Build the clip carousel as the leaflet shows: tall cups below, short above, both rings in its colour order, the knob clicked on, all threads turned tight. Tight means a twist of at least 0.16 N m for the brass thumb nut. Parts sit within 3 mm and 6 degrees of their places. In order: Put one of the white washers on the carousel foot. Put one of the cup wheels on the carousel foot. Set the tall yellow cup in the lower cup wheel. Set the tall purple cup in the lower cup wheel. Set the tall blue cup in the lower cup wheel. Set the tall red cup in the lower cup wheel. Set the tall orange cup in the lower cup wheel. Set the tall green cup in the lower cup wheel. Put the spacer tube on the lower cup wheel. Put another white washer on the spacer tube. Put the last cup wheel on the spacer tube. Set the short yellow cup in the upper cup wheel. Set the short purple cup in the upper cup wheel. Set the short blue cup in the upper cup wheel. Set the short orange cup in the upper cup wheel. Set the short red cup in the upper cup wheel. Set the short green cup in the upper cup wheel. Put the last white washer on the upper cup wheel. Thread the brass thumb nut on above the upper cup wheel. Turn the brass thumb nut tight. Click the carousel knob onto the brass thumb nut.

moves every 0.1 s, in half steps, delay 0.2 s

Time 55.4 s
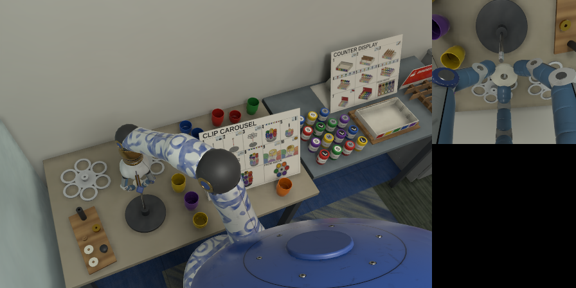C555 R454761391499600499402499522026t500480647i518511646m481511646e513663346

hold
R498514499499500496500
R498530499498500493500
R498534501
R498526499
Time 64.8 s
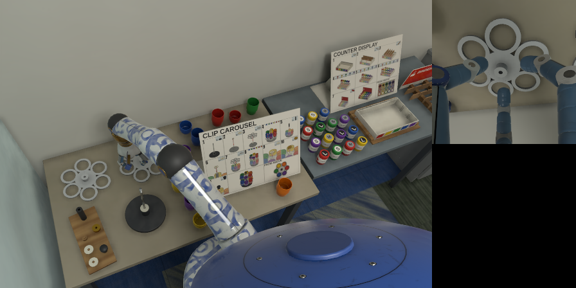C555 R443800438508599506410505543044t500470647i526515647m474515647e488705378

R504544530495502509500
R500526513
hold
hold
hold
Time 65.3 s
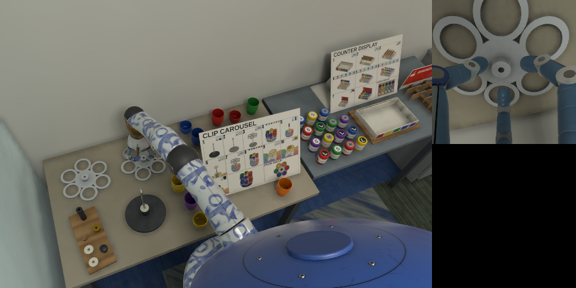C555 R445812450500600499411501546044t500470647i526515647m474515647e492723389

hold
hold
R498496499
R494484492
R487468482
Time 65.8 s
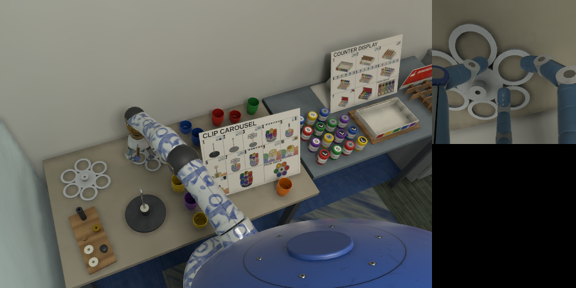C555 R445812450499600499411500546044t500470647i526515647m474515647e492723389

R474458461
R461456441
R454466428
R453480424
R447494412
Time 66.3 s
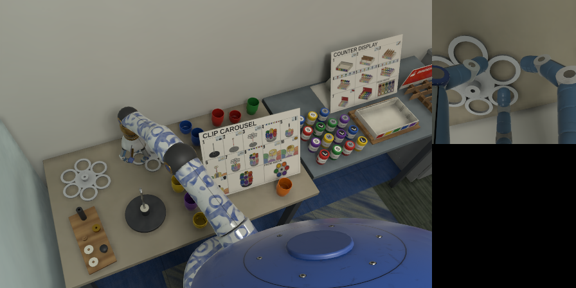C555 R440804442499600499411500546044t500470647i526515647m474515647e490714384

R441500402
R442504404
R449506417
R462512439
R474512459
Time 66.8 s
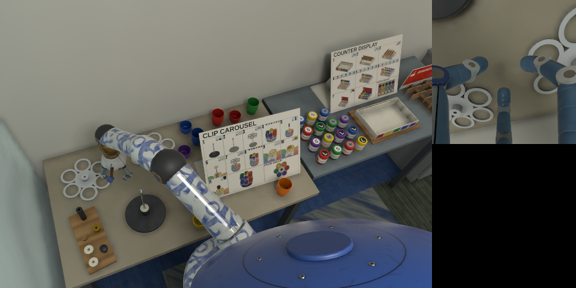C555 R425802419500600500411500546044t500470647i526515647m474515647e482705372

R488508478
hold
hold
hold
B502498496
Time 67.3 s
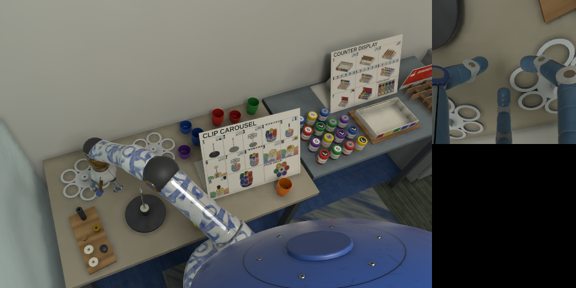C555 R419805409500600499411500546044t500470647i526515647m474515647e479705368

B506492483
B512483466
B517475450
B520470440
B522468434
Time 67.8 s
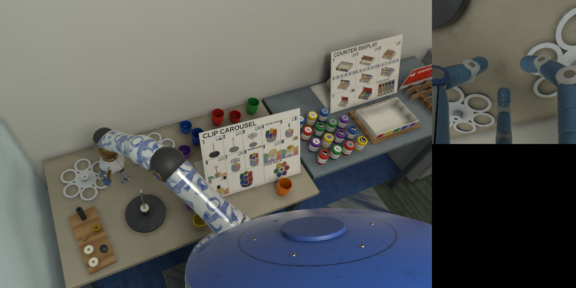C555 R428805424500600499415500552044t500470647i526515647m474515647e483705376

B521469435
B520471441
B516477454
B510486471
hold
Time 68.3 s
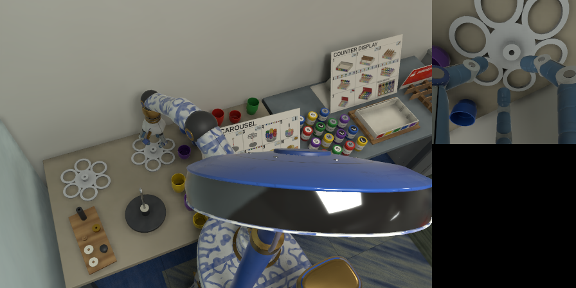C555 R461805467499600499428500570044t500470647i526515647m474515647e504705408

hold
hold
hold
hold
hold
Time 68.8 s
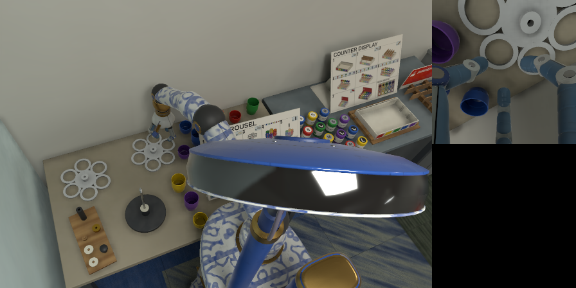C555 R467805473499600499431500572044t500470647i526515647m474515647e510705414

R494488494500498500500
R486476491500494500500
R475476479500486500500
R465486471500478500500
R463506470500470500500
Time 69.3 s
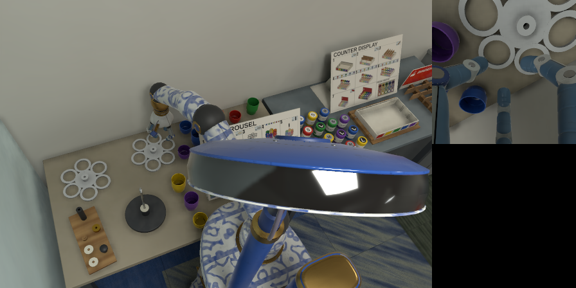C555 R465802471499600499428500570044t500470647i526515647m474515647e510704413

R465522471500466500500
R469536473500470500500
R475542479500476500500
R486540489500486500500
R494532496500494500500
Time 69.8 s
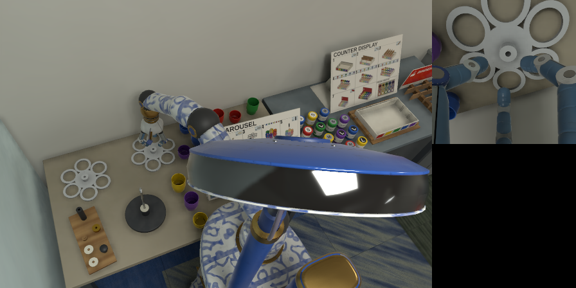C555 R456806464500600499413500549044t500470647i526515647m474515647e506705411

R498520498
hold
hold
hold
hold
hold
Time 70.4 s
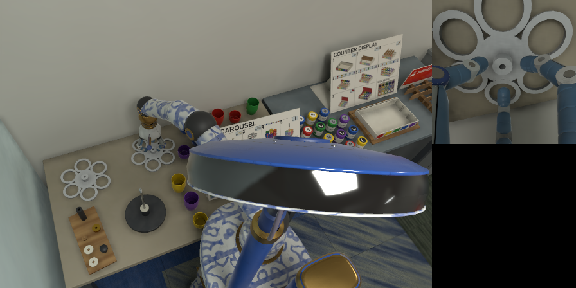C555 R455812463500600499411500545044t500470647i526515647m474515647e504710412

hold
R502498502
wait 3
R500514500t500505500i495497500m504498500
R502528500500498500500
R502532500t500505500i495497500m504498500
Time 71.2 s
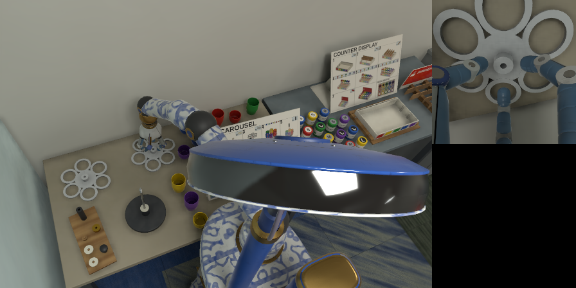C555 R455812463500600499411500545044t500470647i526515647m474515647e504709412

R502526500t500505500i495497500m504498500
R500514500t500505500i495497500m504498500
R500506500t500505500i495497500m504497500
R500500500t500505500i495497500m504497500
R500500500500502500500t500499500i499500499m504497500
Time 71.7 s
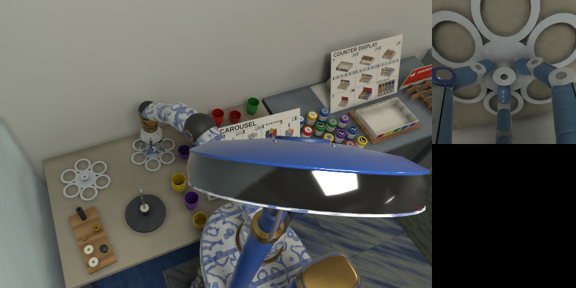C555 R455818463500600499410500544028t500479647i519511647m480512647e503713413

Rt500503498i494497497m504498498
R500500500500500500500t500510495i486492492m512493493
Rt500513494i483491491m515492491
hold
hold
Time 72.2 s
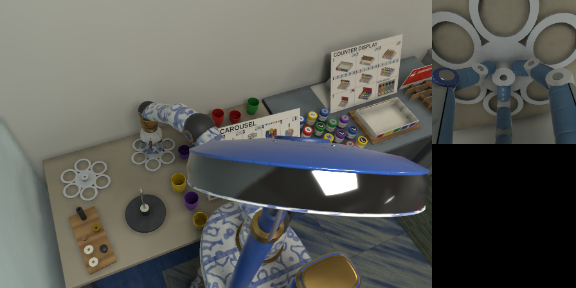C555 R455819463500600499411500545022t500481646i516509646m483510646e503714413

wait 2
R500496500
R500486496
R495472488
R489454470500496500500
R484440453500490500500t500512495i484491492m516491492
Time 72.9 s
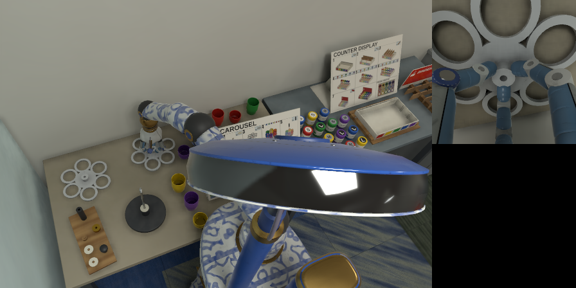C555 R455817462500600499410500545021t500482646i516509646m483510646e504713413

R481426439500484500500t500514494i482490490m518490490
R481418433500480500500t500516493i480489489m520489489
R481412433500478498500t500516492i479488488m521488488
R485408435498478498500
R491404436498476498500
